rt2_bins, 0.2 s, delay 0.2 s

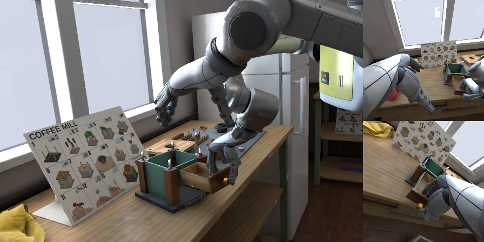R 513 196 113, -1 -1 -100, 69 -73 0, 30, tips 15 28 134, 26 74 135, 7 74 135, -11 46 60. L 582 418 342, -9 -51 -86, -94 33 -10, 104, tips 9 10 133, 25 -112 135, 6 -113 135, -11 -113 131. Base. Camera 612 1021 473, 1 -97 -23, -100 1 -8

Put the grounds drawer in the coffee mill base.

0 128 128 114 128 128 128 219 128 128 128 128 128 128 128 128 128 128 128 128 128 128 128 128 128 128 0 128 128 128 128 128 128 128 128 128 128 128 128 128 128 128
